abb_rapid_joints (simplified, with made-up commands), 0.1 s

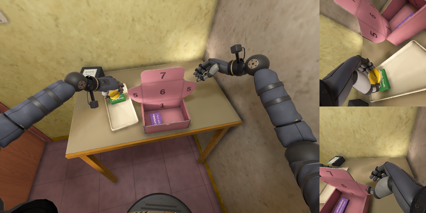R joints 43 32 -27 83 75 -62 26, 638 -136 1010, -12 72 -69, 99 16 -1, 23, tips 15 28 124, 21 66 125, 4 65 125, -12 66 121, -28 68 109. L joints 43 52 -52 91 67 -44 -34, 610 267 893, 31 13 -94, -56 83 -7, 46, tips 15 -17 124, 21 -77 125, 4 -77 125, -12 -71 122, -28 -90 109. Torso joints 739. Base. Head 3 52. Camera 125 5 1443, 61 4 -79, 6 -100 0
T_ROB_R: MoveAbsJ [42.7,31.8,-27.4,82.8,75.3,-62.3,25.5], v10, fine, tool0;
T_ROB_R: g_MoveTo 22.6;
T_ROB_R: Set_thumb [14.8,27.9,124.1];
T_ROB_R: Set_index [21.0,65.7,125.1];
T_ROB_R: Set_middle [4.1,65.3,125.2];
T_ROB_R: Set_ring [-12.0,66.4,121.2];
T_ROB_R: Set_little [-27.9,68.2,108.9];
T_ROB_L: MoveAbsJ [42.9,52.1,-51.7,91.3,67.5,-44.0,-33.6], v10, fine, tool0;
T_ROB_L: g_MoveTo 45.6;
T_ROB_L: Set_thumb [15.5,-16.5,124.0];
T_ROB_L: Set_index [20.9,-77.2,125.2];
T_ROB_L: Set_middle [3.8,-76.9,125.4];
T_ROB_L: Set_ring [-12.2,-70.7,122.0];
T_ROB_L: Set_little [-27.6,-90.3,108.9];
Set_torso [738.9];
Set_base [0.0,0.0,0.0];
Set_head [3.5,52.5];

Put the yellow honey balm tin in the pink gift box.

T_ROB_R: MoveAbsJ [42.7,31.8,-27.5,82.9,75.2,-62.3,25.6], v10, fine, tool0;
T_ROB_R: g_MoveTo 22.8;
T_ROB_R: Set_thumb [14.9,27.5,123.9];
T_ROB_R: Set_index [21.1,65.6,125.1];
T_ROB_R: Set_middle [4.1,65.2,125.2];
T_ROB_R: Set_ring [-12.0,66.0,121.2];
T_ROB_R: Set_little [-27.9,68.1,108.9];
T_ROB_L: MoveAbsJ [38.7,57.9,-50.1,103.4,63.2,-43.4,-24.4], v500, fine, tool0;
T_ROB_L: g_MoveTo 30.9;
T_ROB_L: Set_thumb [16.2,-29.0,122.1];
T_ROB_L: Set_index [21.2,-69.2,124.2];
T_ROB_L: Set_middle [4.0,-72.3,124.5];
T_ROB_L: Set_little [-27.6,-90.5,108.9];
